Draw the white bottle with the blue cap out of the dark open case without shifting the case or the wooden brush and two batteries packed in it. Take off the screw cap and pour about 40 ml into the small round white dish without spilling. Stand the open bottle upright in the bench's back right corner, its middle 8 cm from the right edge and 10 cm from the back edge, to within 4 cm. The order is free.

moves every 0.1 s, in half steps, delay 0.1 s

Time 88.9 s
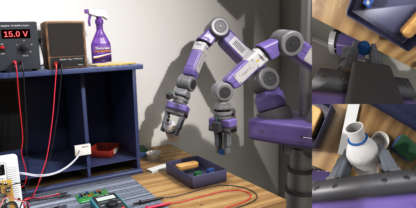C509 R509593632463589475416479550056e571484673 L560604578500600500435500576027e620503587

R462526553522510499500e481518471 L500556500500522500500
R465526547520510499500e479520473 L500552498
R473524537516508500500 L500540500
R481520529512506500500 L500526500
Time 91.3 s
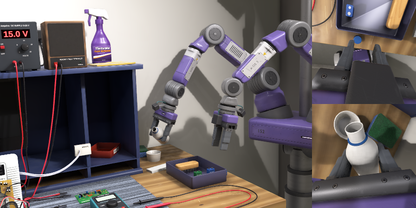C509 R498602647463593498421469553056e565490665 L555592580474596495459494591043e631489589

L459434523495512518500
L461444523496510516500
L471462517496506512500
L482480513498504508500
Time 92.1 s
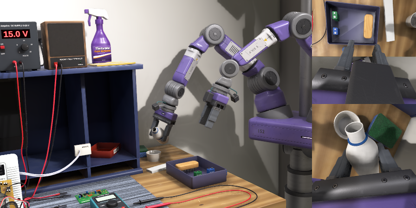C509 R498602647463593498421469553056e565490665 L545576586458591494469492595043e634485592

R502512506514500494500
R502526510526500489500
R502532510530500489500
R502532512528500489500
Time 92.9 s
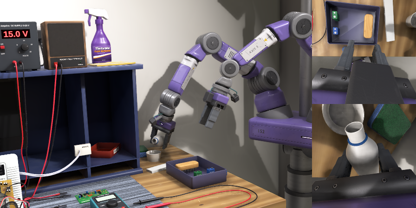C509 R499612651476593527416465543056e558501652 L545576587458591494468492595043e634485592

R504506510516500496500
R504502508510500496500
R502500506508500496500
R500498502506500498500
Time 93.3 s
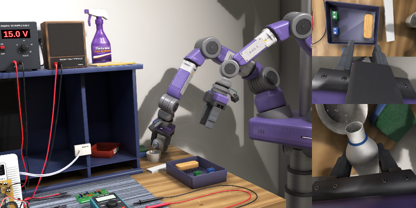C509 R499614653479590538415464539056e557504649 L545576587458591494468492595043e634485592

R500498500504500498500
hold
R500500502502500500500
R500498500504500500500
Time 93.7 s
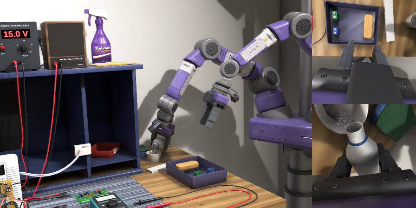C509 R500613653480590539415465538056e557505648 L545576587458591494468492595043e634485592

R500498500
R500500500502500498500
R502500500502500498500
hold
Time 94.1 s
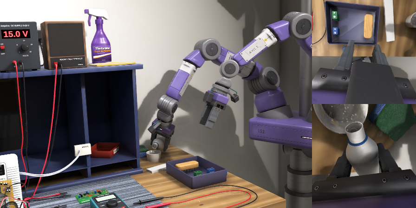C509 R499613653481589541414464537056e557505648 L545576587458591494468492595043e634485592

R500498500502500500500
hold
hold
R500500500
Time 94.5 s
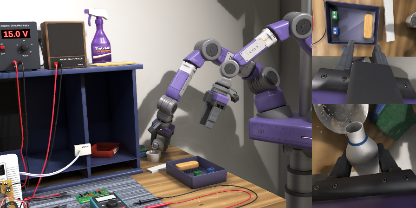C509 R500613653481589542414464537056e557505647 L545576587458591494468492595043e634485592

hold
hold
R500498500502500500500
R500498500504500498500
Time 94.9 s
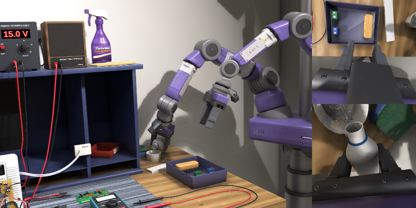C509 R500613653481589542414464537056e557506647 L545576587458591494468492595043e634485592

R500498500504500498500
hold
R500498500502500500500
hold
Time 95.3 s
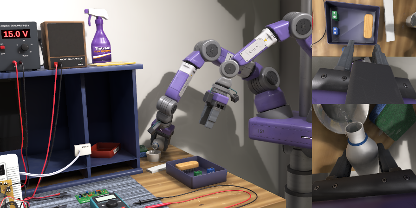C509 R500613653482588544414464536056e557506647 L545576587458591494468492595043e634485592

R500500500502500500500
hold
hold
hold
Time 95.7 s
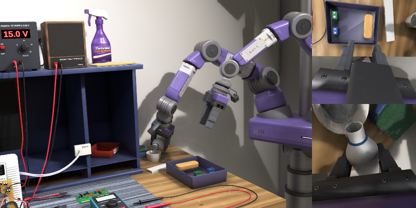C509 R499613653482587545414464536056e557507646 L545576587458591494468492595043e634485592

hold
hold
hold
hold
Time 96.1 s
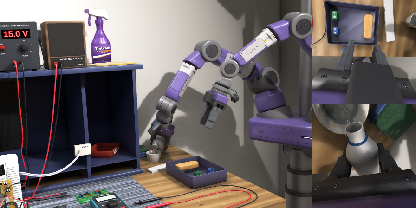C509 R499613653482587545414464536056e557507646 L545576587458591494468492595043e634485592

R500498500502500498500
hold
R500502498488500504500e506486506
R498502494474500511500
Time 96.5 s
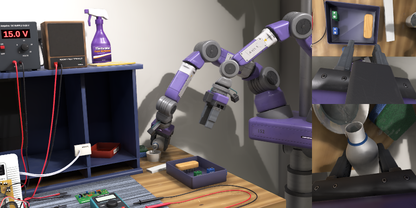C509 R499613653482588545414464536056e557506647 L545576587458591494469492595043e634485592

R496494488468500513500
R496488486466500513500
R496484486464500513500
R496482488464500515500
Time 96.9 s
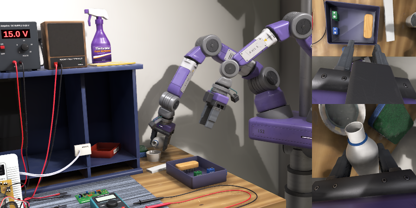C509 R498611650472594519418466546056e559498655 L545576587458591494468492595043e634485592

R496480490466500515500
R496480492466500513500
R498476496468504515500
R500472502470508515500
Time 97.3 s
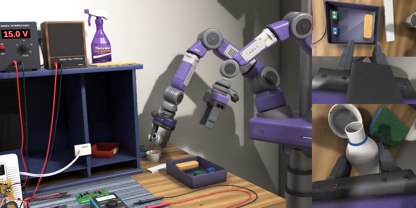C509 R498607648463593498421470553056e563492664 L545576587458591494468492595043e634485592

R504470506472508515500
R504472512475510517500
R504476514475510517500
R506478516473508517500
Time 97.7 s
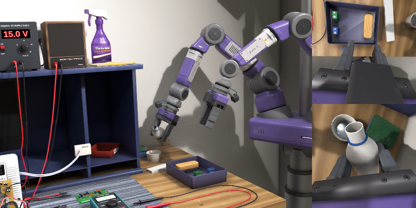C509 R498601650451585482429473565056e567487667 L545576587458591494469492595043e634485592

R507482522473508517500
R509486524473508517500e501500534
R509490524473508517500
R509494524472510515500
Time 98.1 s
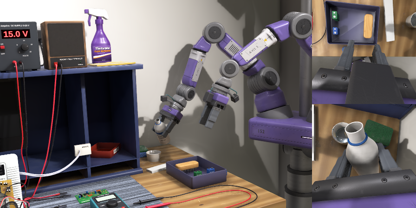C509 R500598655439573469437479575056e567487674 L545576587458591494469492595043e634485592

R509500522472510515500
R509504522475508517500
R507510520475508517500
R504516516473508517500
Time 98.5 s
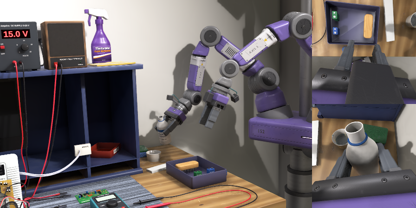C509 R502598660427555459445489583056e562493678 L545576587458591494469492595043e634485592

R502520512473508517500
R502520508474508515500
R502514506482506511500
R500510502488504508500
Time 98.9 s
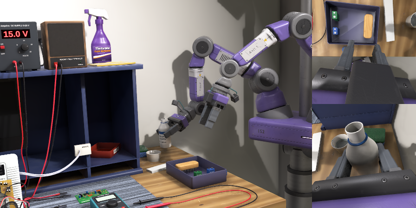C509 R503602662420539455451499587056e555505681 L544576587458591494469492595043e634485592

R500512500
R500518500
R500514500
R500510500
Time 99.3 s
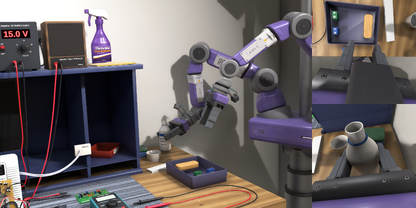C509 R503605662419537455451500587056e552509682 L544576587458591494468492595043e634485592

hold
hold
hold
hold
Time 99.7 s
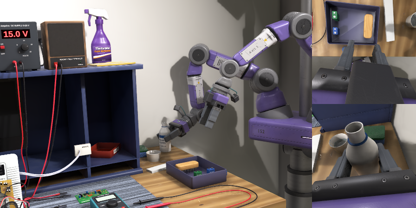C509 R503606662419537455451500587056e552510682 L545576587458591494468492595043e634485592

hold
hold
hold
hold
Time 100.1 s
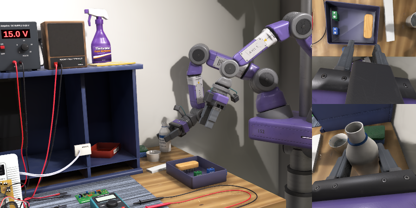C509 R503606662419537455451500587056e552510682 L545576587458591494468492595043e634485592

hold
hold
hold
hold
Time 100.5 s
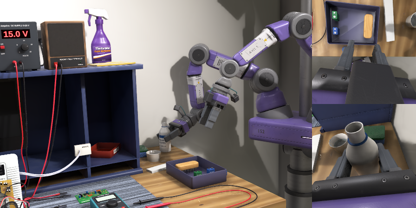C509 R503606662419537455451500587056e552510682 L545576587458591494468492595043e634485592

hold
hold
hold
hold
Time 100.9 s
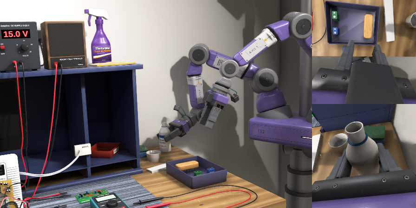C509 R503606662419537455451500587056e552510682 L545576587458591494468492595043e634485592

hold
hold
hold
hold
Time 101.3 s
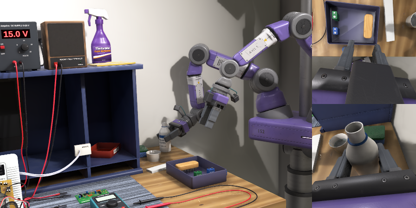C509 R503606662419537455451500587056e552510682 L545576587458591494468492595043e634485592

hold
hold
hold
hold
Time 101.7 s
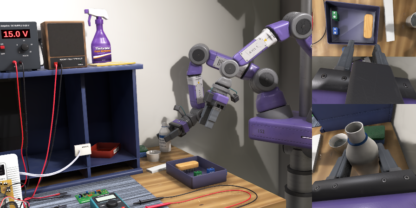C509 R503606662419537455451500587056e552510682 L545576587458591494468492595043e634485592

hold
hold
hold
hold
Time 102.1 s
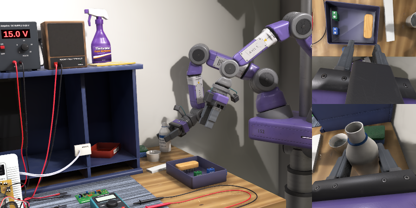C509 R503606662419537455451500587056e552510682 L545576587458591494468492595043e634485592

hold
hold
hold
hold
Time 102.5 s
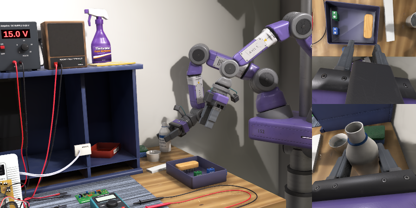C509 R503606662419537455451500587056e552510682 L545576587458591494468492595043e634485592

hold
hold
hold
hold
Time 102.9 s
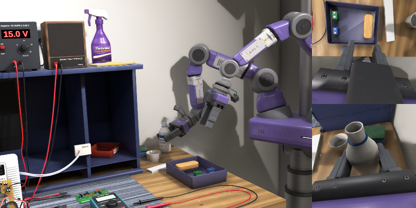C509 R503606662419537455451500587056e552510682 L545576587458591494468492595043e634485592

hold
hold
hold
hold
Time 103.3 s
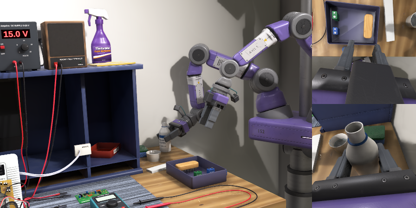C509 R503606662419537455451500587056e552510682 L545576587458591494468492595043e634485592

hold
hold
hold
hold
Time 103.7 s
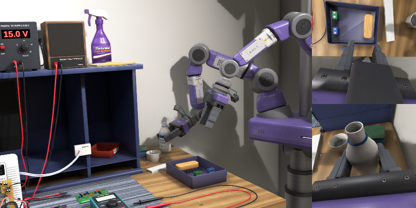C509 R503606662419537455451500587056e552510682 L545576587458591494468492595043e634485592

hold
hold
hold
hold
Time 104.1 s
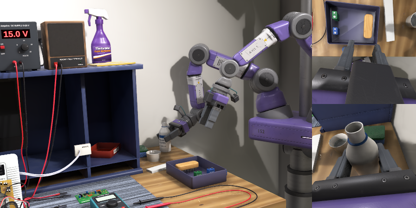C509 R503606662419537455451500587056e552510682 L545576587458591494468492595043e634485592

hold
hold
hold
hold
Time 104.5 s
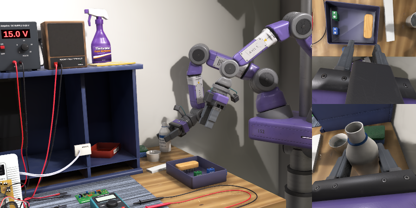C509 R503606662419537455451500587056e552510682 L545576587458591494468492595043e634485592

hold
hold
hold
hold
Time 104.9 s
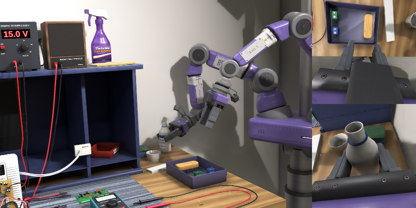C509 R503606662419537455451500587056e552510682 L545576587458591494468492595043e634485592

hold
hold
hold
R500496500504500498500
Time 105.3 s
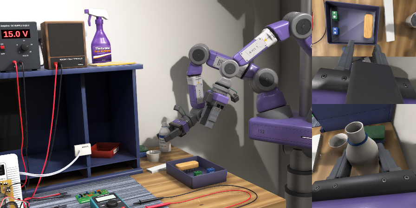C509 R503606662419537455451500587056e552510682 L545576587458591494468492595043e634485592

R500492498510498494500
R502486496518494489500
R502482494526492485500
R500480492529490483500
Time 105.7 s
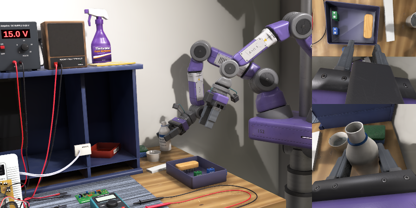C509 R503604662422546457449494586056e557501679 L545576587458591494468492595043e634485592

R498480490529490481500
R496484486529490481500
R493486482529490481500
R491492478529490481500
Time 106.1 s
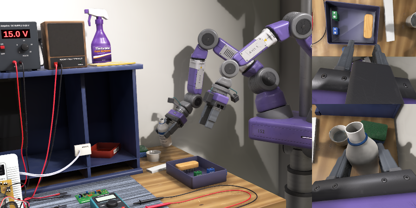C509 R502600658435567465439482578056e565490675 L545576587458591494468492595043e634485592

R491496478531490483500
R491500478531490483500
R491502478529492481500
R493504478529492481500
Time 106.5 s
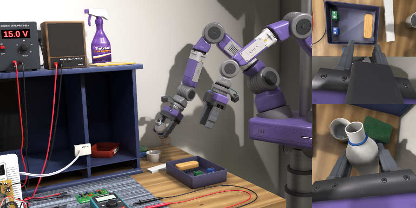C509 R500599654446581476432475569056e568486670 L545576587458591494468492595043e634485592

R493506478529490481500
R491508478529490483500
R492506484528492485500
R496504488520494487500
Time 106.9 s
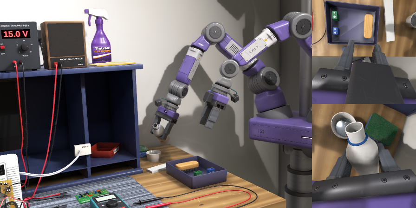C509 R498601649460591494423470556056e565489669 L545576587458591494468492595043e634485592

R498502492512496492500
R500502496506498496500
hold
hold
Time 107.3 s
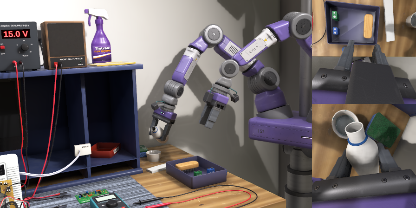C509 R498601648464593499421470553056e564490669 L545576587458591494468492595043e634485592

hold
hold
hold
hold
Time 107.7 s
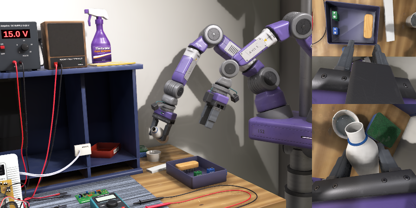C509 R498601648464593498421470553056e564490669 L545576587458591494468492595043e634485592

R502514506514500496500
R502528510526500489500
R502534508532500487500
R504534508532500489500
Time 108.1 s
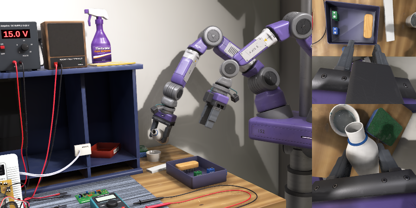C509 R498605649469594510419468549056e561495662 L545576587458591494468492595043e634485592

R504532510532500489500e480538447
R504528512530500489500
R504520512528500489500
R504510512524500489500
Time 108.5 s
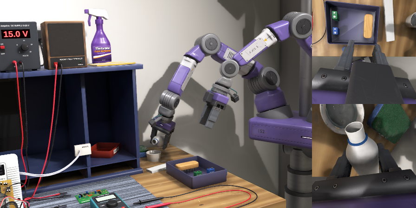C509 R499612651477592532416465541056e557503653 L545576587458591494468492595043e634485592

R504502508520500491500
R502498502514500494500
R500498500510500496500
R500498500508500498500
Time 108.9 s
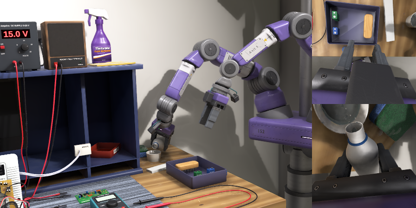C509 R499613653482588544414465536056e555507649 L545576587458591494468492595043e634485592

R502498500506500498500
R500496500504500500500
R500498500502500500500
R500498502502500498500
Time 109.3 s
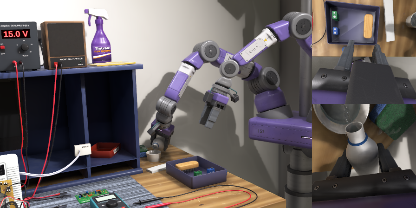C509 R500613653483586548414464535056e555507648 L545576587458591494468492595043e634485592

hold
R500500500502500500500
hold
R500498500
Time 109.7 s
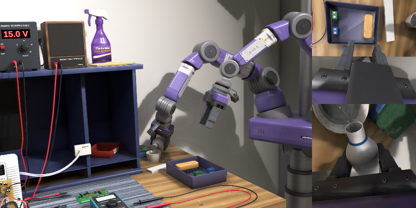C509 R500612653484586549413464534056e555508648 L545576587458591494469492595043e634485592

hold
hold
R500504498488500504500
R500508496474500511500
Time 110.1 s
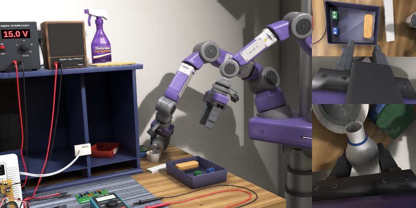C509 R499612653483586548413464535056e556507649 L545576587458591494469492595043e634485592

R496502492468500513500
R494494484466500513500
R494486484464500513500
R496480488464500513500
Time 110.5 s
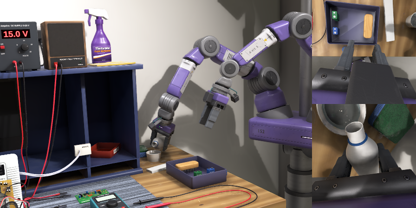C509 R499612650475593526417465543056e558500657 L545576587458591494469492595043e634485592

R498478492466500515500
R498480490466500515500
R498478496468504515500
R498472502471506517500
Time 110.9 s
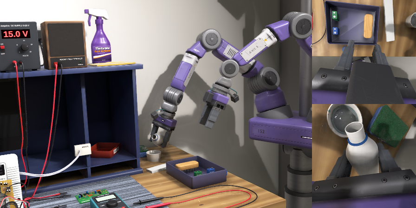C509 R498608648464593501421469553056e562493665 L545576587458591494469492595043e634485592

R502470506473508517500
R504472510473508517500
R504474514473508517500e518482495
R504476516471510517500e512488512
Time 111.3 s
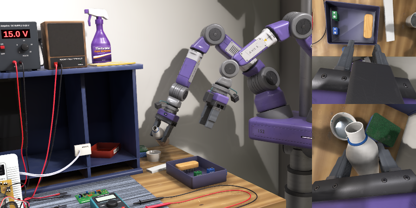C509 R498602650452586484428472564056e567487664 L545576587458591494469492595043e634485592

R507482522471510517500e504494516
R509486522473508517500
R509488522473508517500
R509492522473508517500
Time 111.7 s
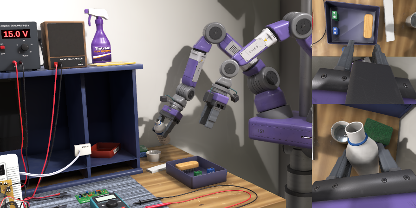C509 R500598655438572469438479575056e567487668 L545576587458591494469492595043e634485592

R509498524473508517500
R509504522471508517500
R507510518471510517500
R504516516473510517500
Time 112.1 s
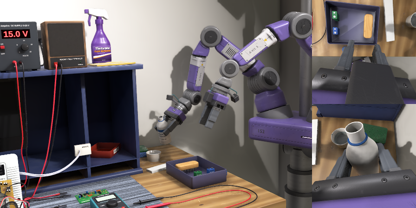C509 R502598660429558460444488582056e561493672 L545576587458591494469492595043e634485592

R502520512473508517500
R502518508475508517500
R502514504480506513500
R500510502488504506500
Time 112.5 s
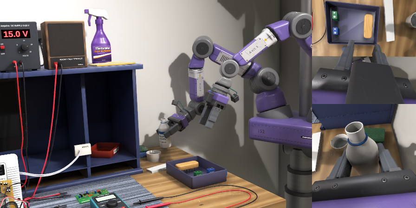C509 R503602662419539455451499587056e553506675 L544576587458591494469492595043e634485592

R500512502
R500518500498500502500
R500516500
R500510500
